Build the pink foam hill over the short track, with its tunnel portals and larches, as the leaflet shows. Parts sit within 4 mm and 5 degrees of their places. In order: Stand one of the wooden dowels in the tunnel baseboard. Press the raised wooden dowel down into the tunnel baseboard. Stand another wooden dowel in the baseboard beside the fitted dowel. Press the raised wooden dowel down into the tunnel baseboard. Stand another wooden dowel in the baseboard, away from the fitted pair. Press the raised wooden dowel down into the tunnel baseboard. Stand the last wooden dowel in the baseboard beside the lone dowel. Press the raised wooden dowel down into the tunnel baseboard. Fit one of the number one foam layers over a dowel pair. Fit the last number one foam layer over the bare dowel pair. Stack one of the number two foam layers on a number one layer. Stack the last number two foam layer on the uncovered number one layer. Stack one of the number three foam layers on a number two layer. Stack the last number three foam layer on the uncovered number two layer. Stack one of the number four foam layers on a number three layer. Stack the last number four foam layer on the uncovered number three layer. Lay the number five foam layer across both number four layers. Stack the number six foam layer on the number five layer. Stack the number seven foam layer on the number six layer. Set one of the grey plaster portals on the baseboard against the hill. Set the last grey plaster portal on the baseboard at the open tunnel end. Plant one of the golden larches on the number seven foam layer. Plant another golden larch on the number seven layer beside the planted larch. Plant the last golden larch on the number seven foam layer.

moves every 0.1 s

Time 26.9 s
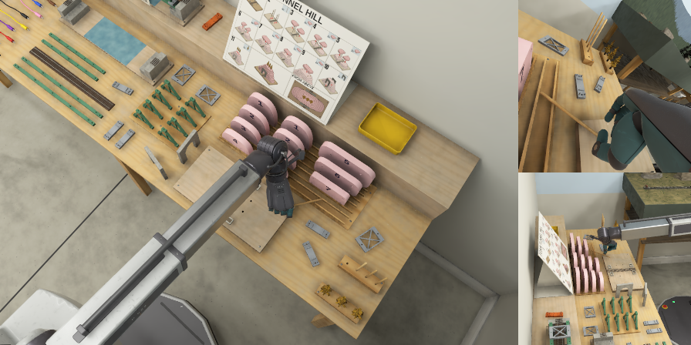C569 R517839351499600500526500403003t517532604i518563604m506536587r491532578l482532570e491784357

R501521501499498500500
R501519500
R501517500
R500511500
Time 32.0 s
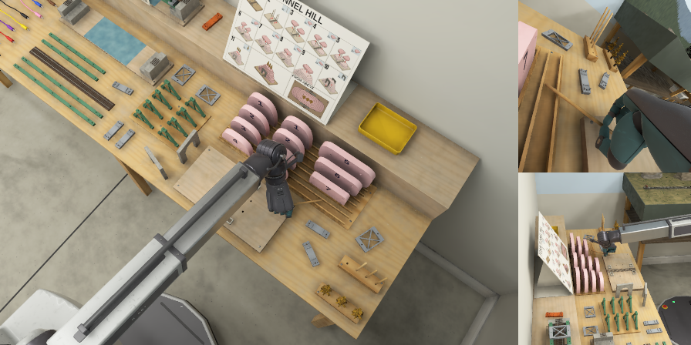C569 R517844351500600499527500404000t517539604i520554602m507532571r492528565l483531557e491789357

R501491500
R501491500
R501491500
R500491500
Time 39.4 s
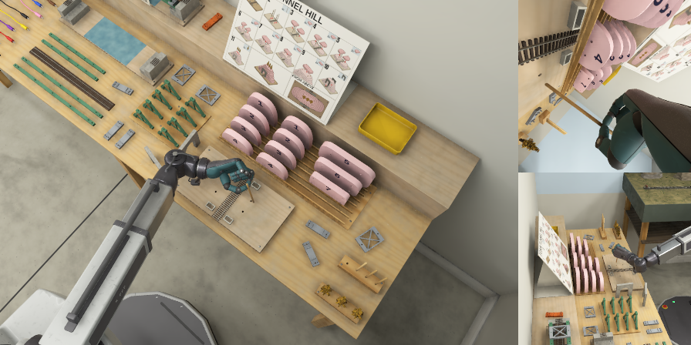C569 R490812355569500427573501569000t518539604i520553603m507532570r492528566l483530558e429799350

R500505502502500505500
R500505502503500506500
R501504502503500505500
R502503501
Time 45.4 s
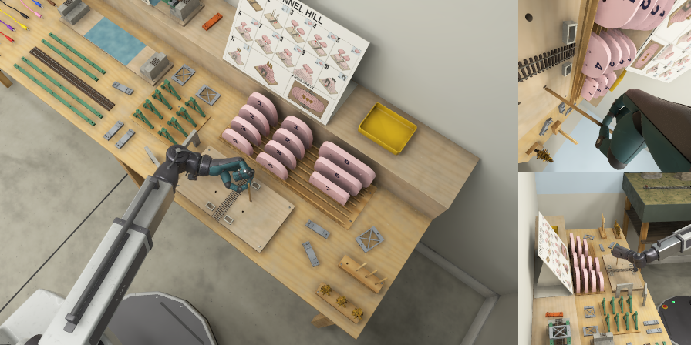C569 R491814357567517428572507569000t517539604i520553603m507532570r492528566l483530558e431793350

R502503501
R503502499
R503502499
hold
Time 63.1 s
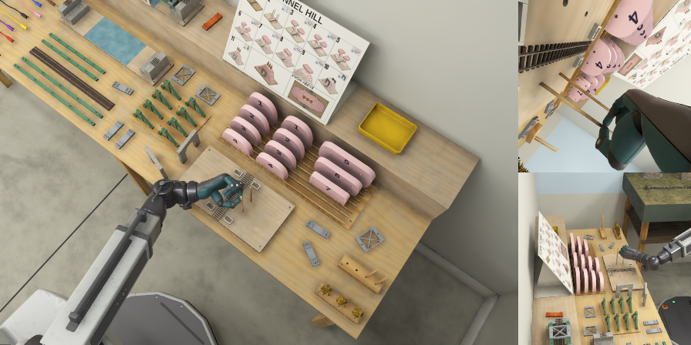C569 R486815348585502447553498585000t517538604i520552602m507532576r492529571l484529562e422801328

Rt500499500i500501500r500500499l501500500
R501500499i500501500r500500499l501500500
Rt500497500i499505501m500501503r500500502l500501502
R501500500t500494500i499508502r500501503l499501504
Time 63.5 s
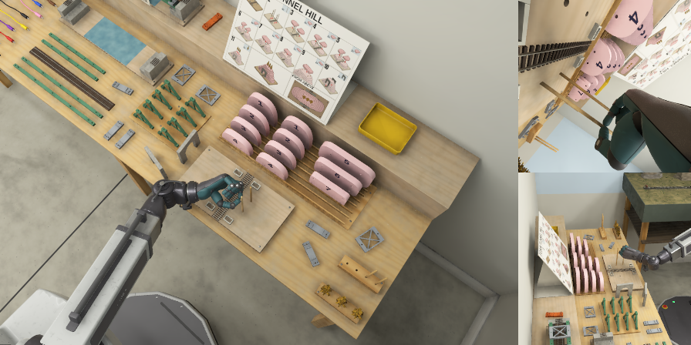C569 R486815347585502447553498585000t517537604i520554602m507532577r492529571l484529562e422801328

Rt500491500i498511502m500501503r499502504
Ri499509502m500501503r499501503l499502505
Rt500497500m500501503r499501503l500502504
Rm500501503l500502504
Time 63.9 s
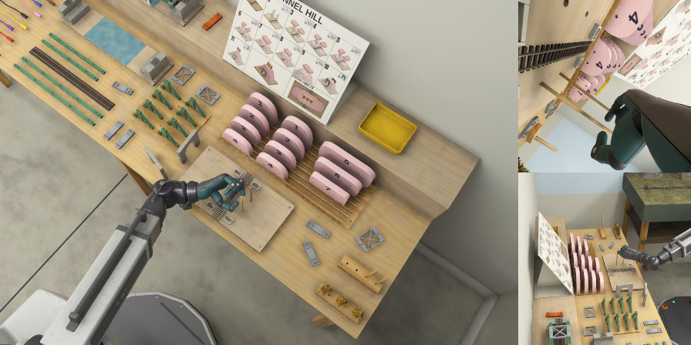C569 R486815347585502447553498585005t517529604i518564605m507534580r491531576l482531567e422801328

R501495500t500501500m500501503r500500502
R501486500m500501503l500501502
R501478500m500501503
R502474499m500501503
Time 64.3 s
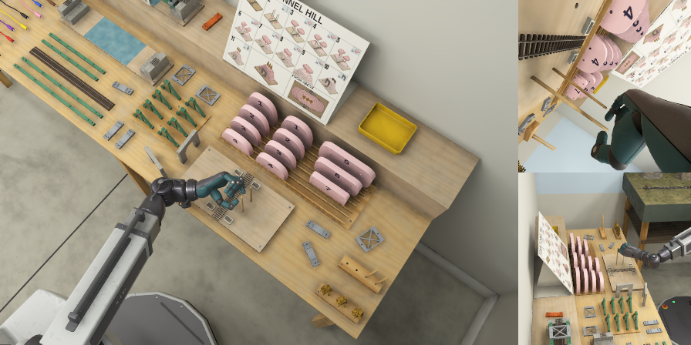C569 R486810347585502447553498585006t517529604i518566605m507535584r491531579l482532570e421797328

R508476496500500499500m500501502r500500499l500500501
R519481489501500497500
R529487483501500495500
R535493479501500493500
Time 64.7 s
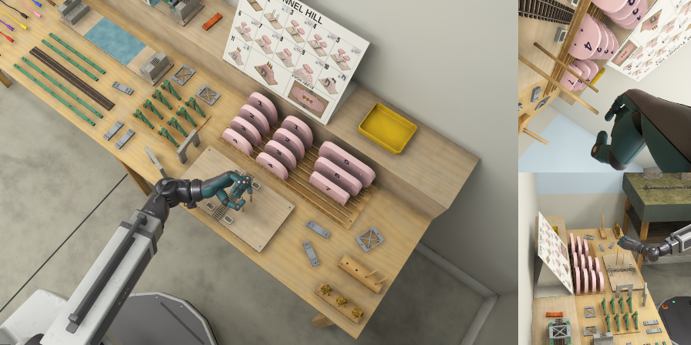C569 R492801343585499447553495585006t517530604i518566605m507536586r491531579l482532570e427791324

R533498480501500493500
R526500484501500495500
R516500491500500497500
R507500496
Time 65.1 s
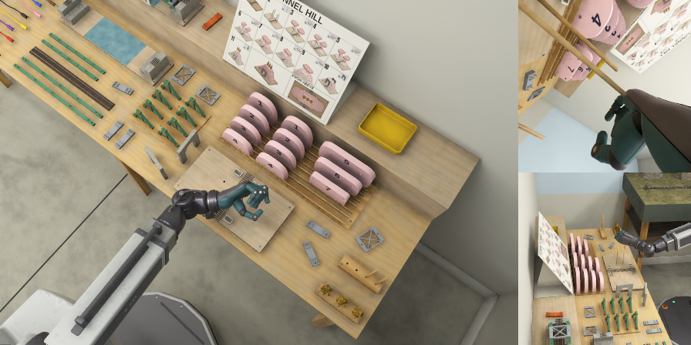C569 R503800337585494447552490585006t517530604i518566605m507536586r491531579l482532570e435794319

hold
R501500500
hold
hold
R502505500
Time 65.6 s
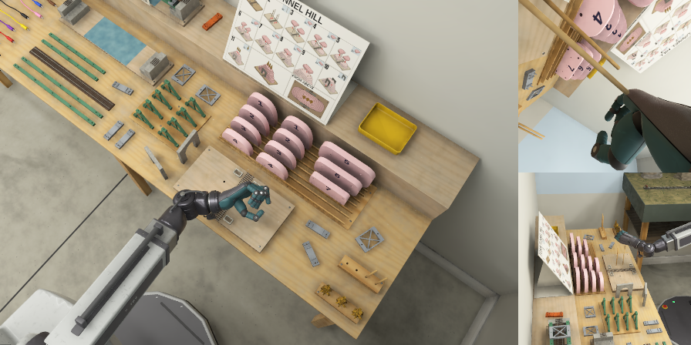C569 R504800337585493447552490585006t517530604i518566605m507536586r491531579l482532570e436794319

R502510499
R502510499501500500500
R501508500
R501508500
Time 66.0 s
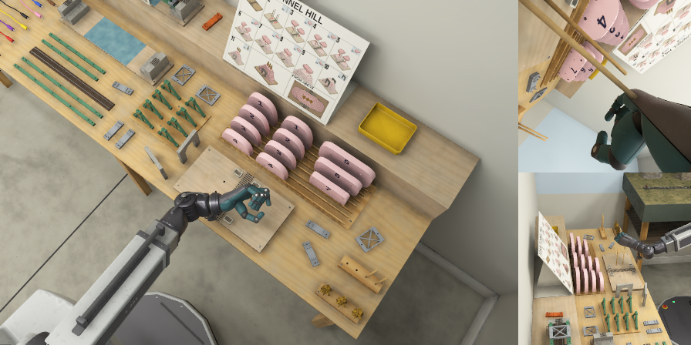C569 R504804336585494447552489585006t517530604i518566605m507536586r491531579l482532570e436797319

R501509500
R501510500
R501511500
R501512501
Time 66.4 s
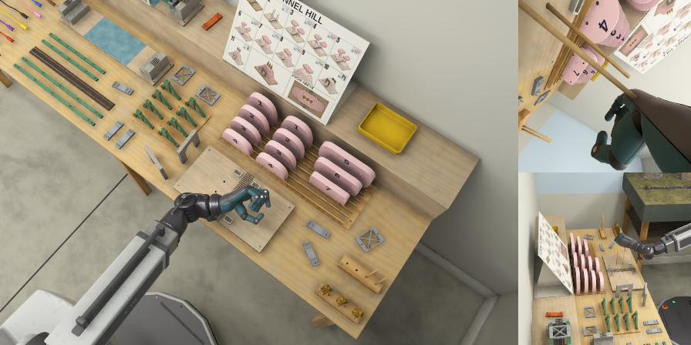C569 R504807336585497447553489584006t517530604i518566605m507536586r491531579l482532570e436798319

R502512501
R502512501
R502512500
hold
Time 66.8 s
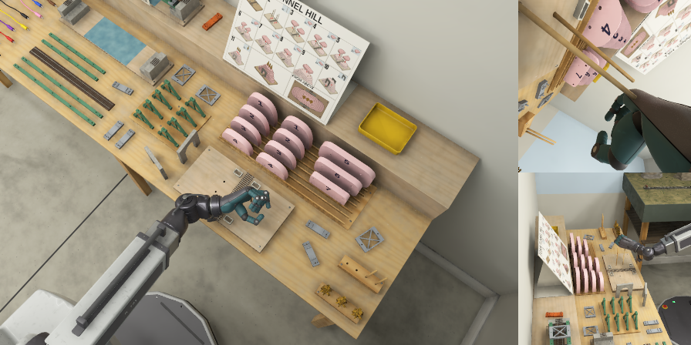C569 R504809336585499447553489584006t517530604i518566605m507536586r491531579l482532570e436800319

hold
R501507501
hold
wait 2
R502494501
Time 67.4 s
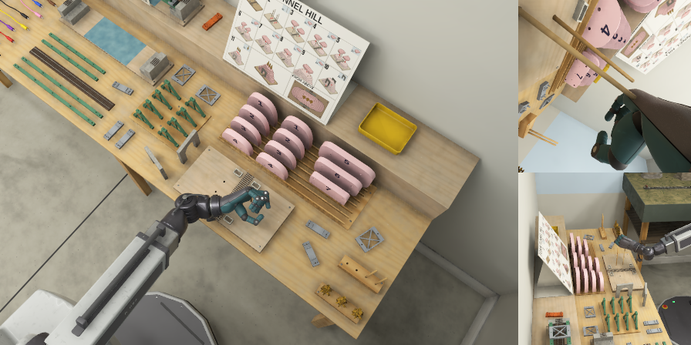C569 R504810336585500447553489584006t517530604i518566605m507536586r491531579l482532570e436800319

R504482499
R514476489495503496500
R527478477496506501500
R540490468496507504500
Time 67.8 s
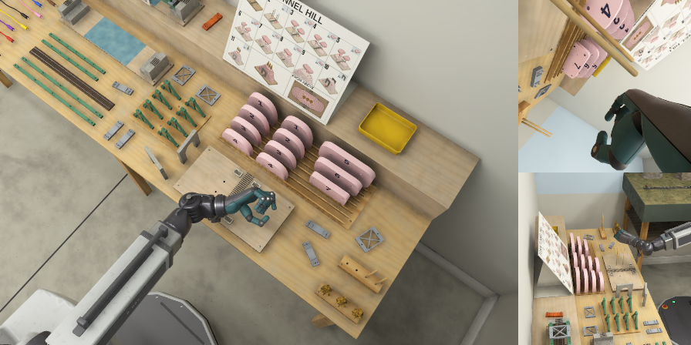C569 R509801331582497443556492582006t517530604i518566605m507536586r491531579l482532570e441793316

R548502464496508505500
R552510466497507504500
R554514469498505503500
R556518472499502502500
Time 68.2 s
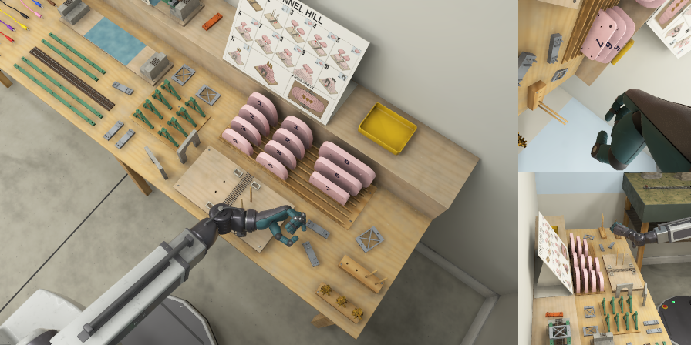C569 R531804317576498435565500576006t517530604i518566605m507536586r491531579l482532570e459793310

R558520475
R558521478500499501500
R557521480
R556520481501498501500
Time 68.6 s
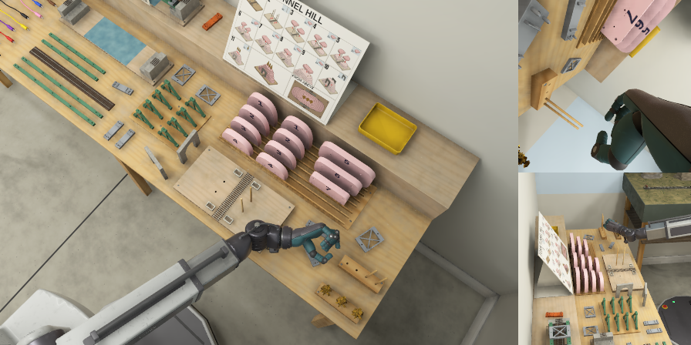C569 R555812307576499435565501576006t517530604i518566605m507536586r491531579l482532570e481801304

R552519482501497500500
R541516485
R528511490
R515506496
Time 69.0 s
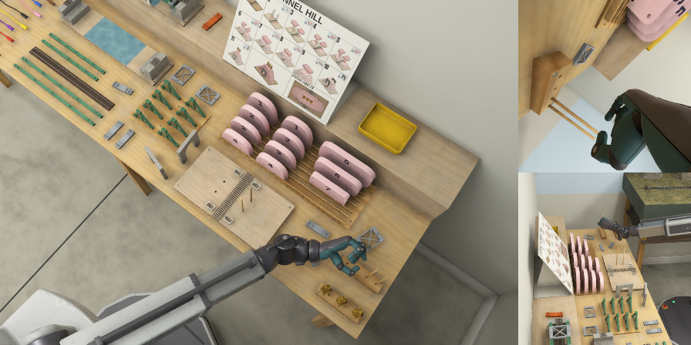C569 R573819301578499437563500578006t517530604i518566605m507536586r491531579l482532570e497807298

R505502500
hold
hold
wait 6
R500501501
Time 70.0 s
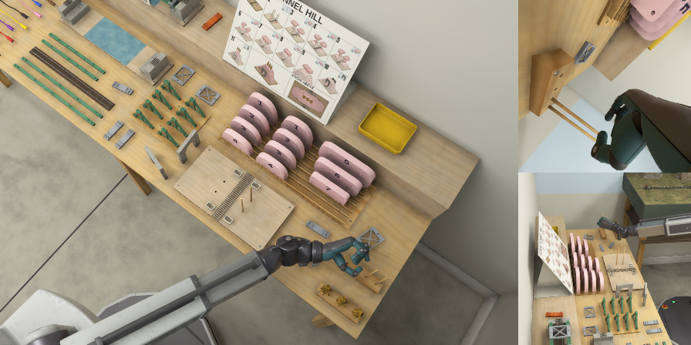C569 R574819300578500437563500578006t517530604i518566605m507536586r491531579l482532570e498807298

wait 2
R500500500
R501500499t500502500i500498500
R507500494t500502499i500498499
R514500490499500501500t500504498i500496498m500499498r500499497l501500498
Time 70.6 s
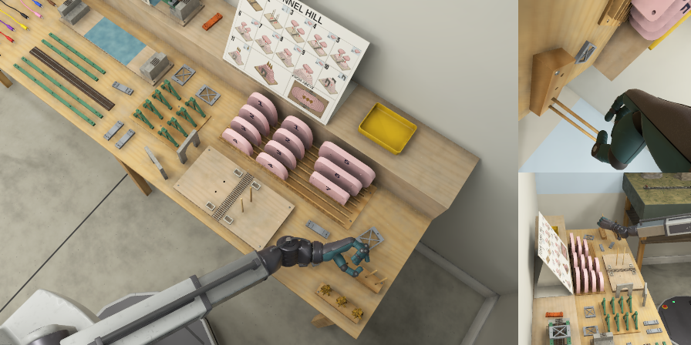C569 R575819300578500437563500578004t517531604i518564605m507536586r491531579l482532570e499807297

R516500488t500502500i500499500m500501501r500500499l500500501
R514500490t500501500i500498499m499500500r500500499l501500500
R509500493t500499501i500500501m500501501r500501501l500500502
Rt500500501
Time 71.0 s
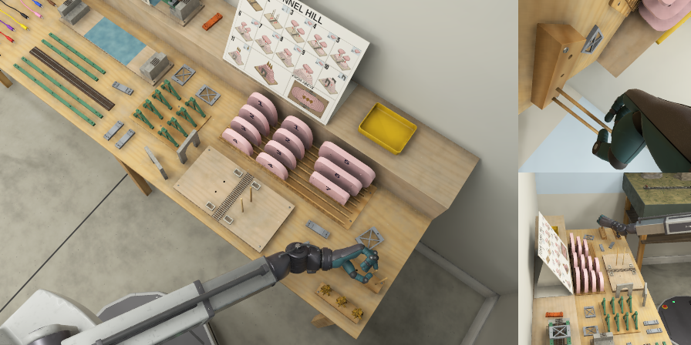C569 R580819295578500437563502578002t517533604i518562604m506536586r491531578l482532570e504807294

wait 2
Rt500502499i500498499
Rt500505500i500495499
Ri501495499
Ri501495499
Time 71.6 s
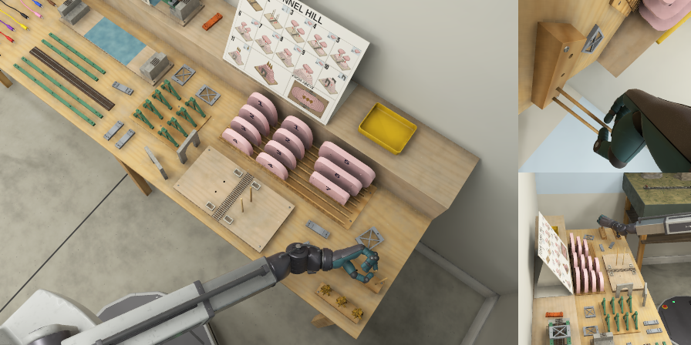C569 R580819295578500437563502578000t517536604i519559604m507536586r491532579l482532571e504807294

Rt500502500i501495499
Ri500495498
Rt500502500i500496499
Rt500503499
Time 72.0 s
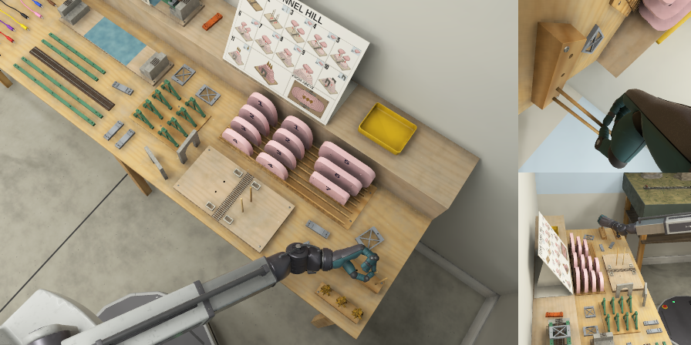C569 R580819295578500437563502578000t517539605i520553603m507536586r491532579l482532571e504807294

Rt500502500
Rt501501498i501498498r500499498l501500499
Rt501503496i501495496m500498496r500499496l501500497
Rt501504496l502499496
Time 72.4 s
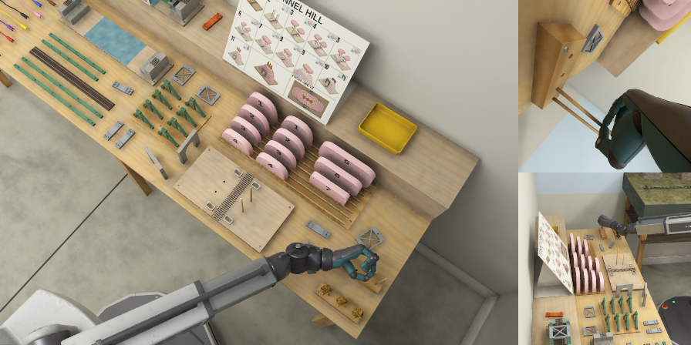C569 R580819295578500437563502578000t518539604i520553602m507536586r491531577l482532569e504807294

Rt501506496i501495497m500498496r500499496l502499496
Rm500498496r500499496l502500496
Rm500498496r500499496l501499496
Rm500499496r500499496l501499496
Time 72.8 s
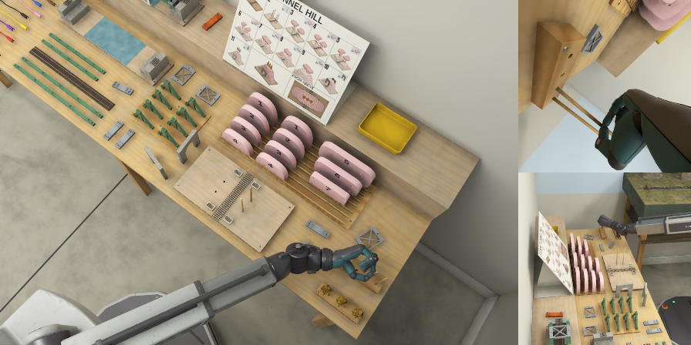C569 R580819295578500437563501578000t518539604i520552602m507533580r492530573l483531564e504807294

Rm500499496r500499496l501499496
Rm500499496r500499496l501500501
hold
Rl501500502
Rl501500502
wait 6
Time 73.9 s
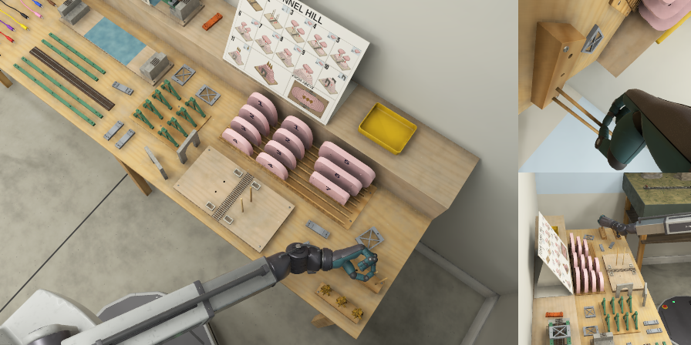C569 R580819295578500437563501578000t518539604i520552602m507532575r492529571l484530562e504807294

R500492502
R499483503
R499475502
R497470502
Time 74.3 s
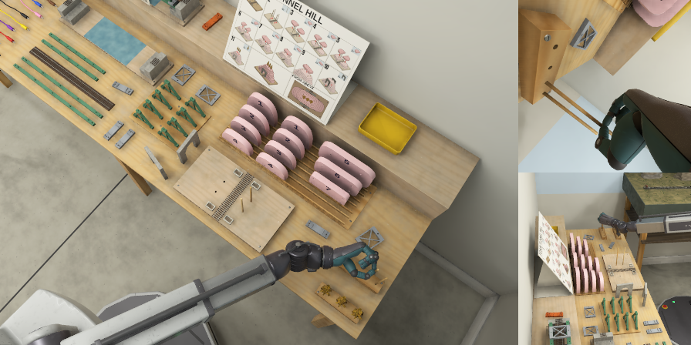C569 R580813296578500437563502578000t518539604i520552602m507532575r492529571l484530562e503801294

R481473506500501500500
R463480512500502500500
R448488517500504500500
R441495520500505500500
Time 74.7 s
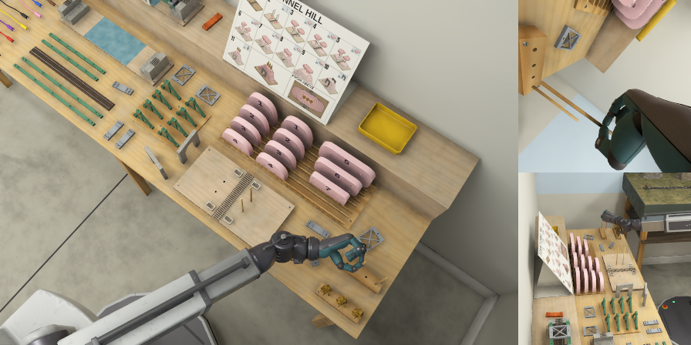C569 R566804300576500435565501576000t518539604i520552602m507532575r492529571l484530562e490793298

R438498520499505500500
R438499520499505500500
R437499521500506500500
R437498521500506500500
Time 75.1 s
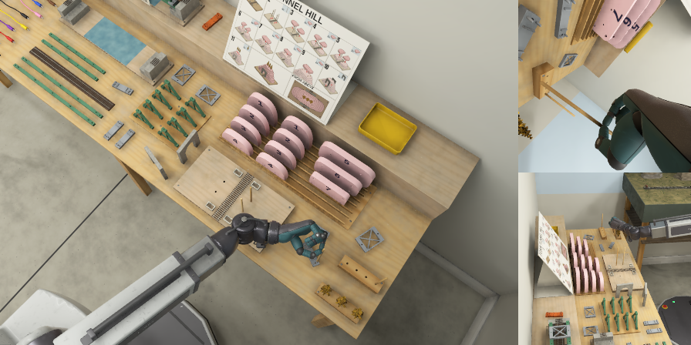C569 R539803308572500430570501572000t518539604i520552602m507532575r492529571l484530562e467792307

R438498522
R439499524
R439499527500500500500
R441499529500497500500
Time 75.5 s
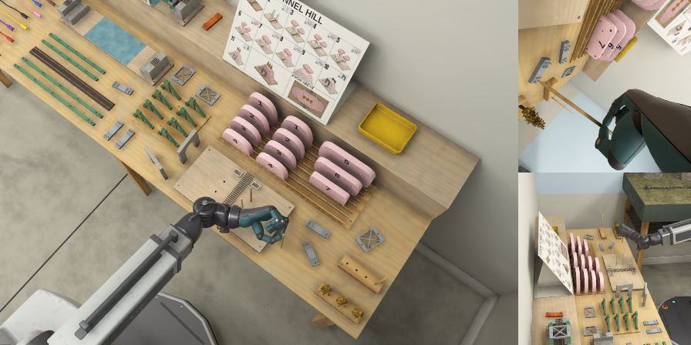C569 R512802318570499429571501570000t518539604i520552602m507532575r492529571l484530562e444791314

R442500532500494500500
R443501534500492500500
R444501535500491500500
R444501536500491500500
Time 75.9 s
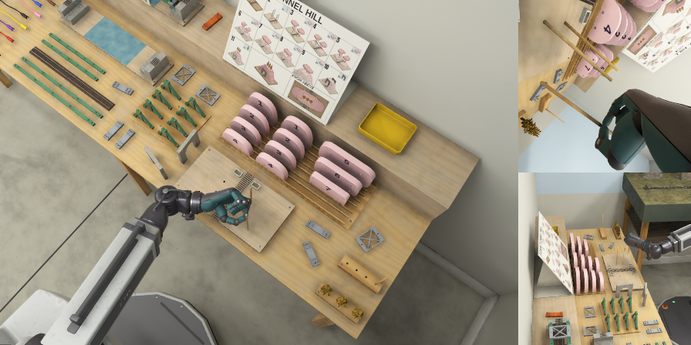C569 R487802332578499437563501578000t518539604i520552602m507532575r492529571l484530562e423790320

R447502539500490500500
R453503543500488500500
R471504551500486501500
R490505559500484501500
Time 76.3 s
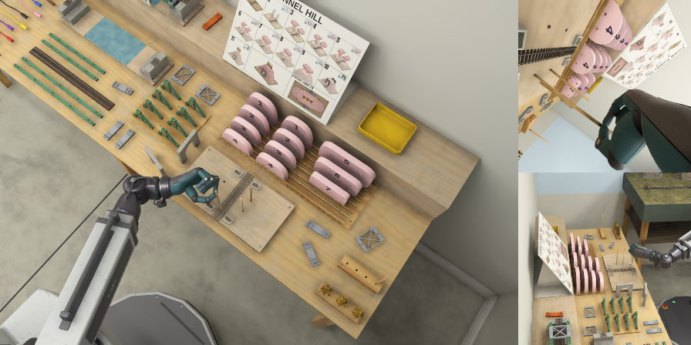C569 R468802350587499452548502587000t518538604i520552602m507532575r492529571l484530562e407791327

R501509561500483500500
R504514555500484500500
R504520535500490500500
R504524516501495500500
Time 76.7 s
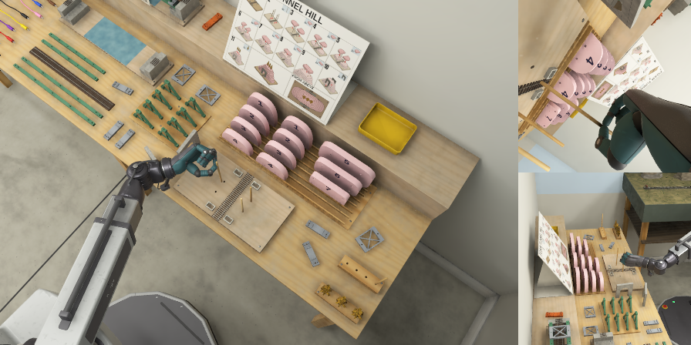C569 R468808372595499469531502595000t518538604i520552602m507532575r492529571l484530562e408796338

R503516505
R502506501
hold
hold
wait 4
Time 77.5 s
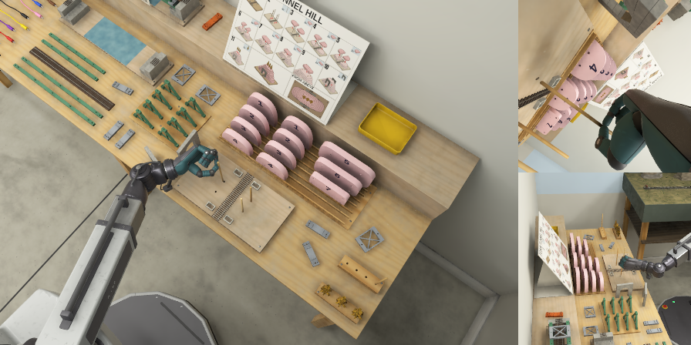C569 R468812374596500471529501596000t518538604i520552602m507532575r492529571l484530562e409800339

hold
R502500499
hold
hold
R502500500
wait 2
R501503500
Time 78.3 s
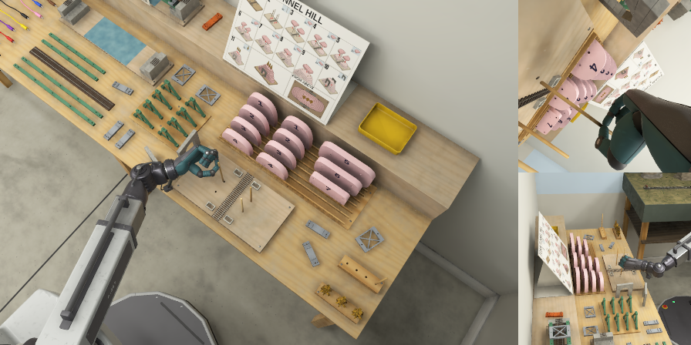C569 R469812373596500471529501596000t518538604i520552602m507532575r492529571l484530562e409800338

R501505501
R502505501
R503503500
R503502500
